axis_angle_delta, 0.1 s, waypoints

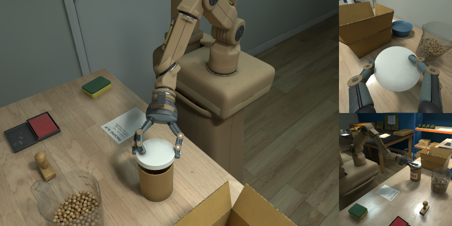R 261 -454 139, 64 -64 -43, -68 -73 8, 74, tips 0 -46 123, 10 32 124, -10 53 122. Camera 598 -696 627, -58 47 -66, 63 77 0

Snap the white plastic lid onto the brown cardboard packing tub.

position: 0.1 -0.3 -0.7; rotation: -0.04 1.00 -0.04 0.3; gripper: 6.0; thumb: 0.0 1.6 0.0; index: 0.0 0.0 0.0; middle: 0.0 -2.3 0.1
